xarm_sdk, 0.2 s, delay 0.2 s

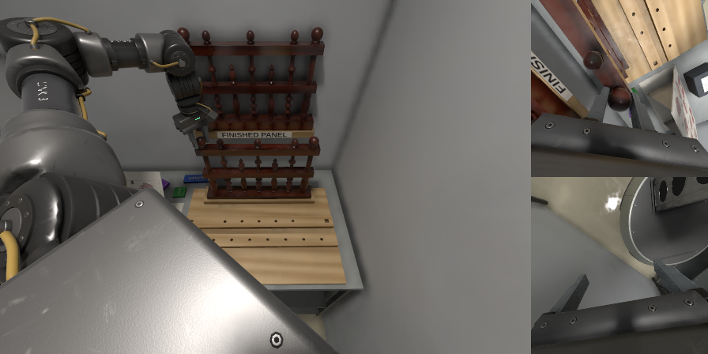R 9 -298 622, 1 2 -100, 1 100 2, 110. L 413 581 1117, 0 0 -100, -100 9 0, 35. Base. Head 39 50. Camera 110 49 1609, 50 41 -77, 63 -78 0
right.set_servo_cartesian([9.5, -298.5, 621.9, 178.9, 0.4, 179.4])
right.set_gripper_position(850)
left.set_servo_cartesian([412.9, 581.3, 1117.5, 179.9, -0.1, -95.4])
left.set_gripper_position(270)
base.move(0.0, 0.0, 0.0)
head.move(39.1, 49.9)

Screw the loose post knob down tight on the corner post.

left.set_servo_cartesian([412.7, 581.4, 1117.4, 179.9, -0.1, -54.9])
left.set_gripper_position(386)
head.move(39.0, 49.9)
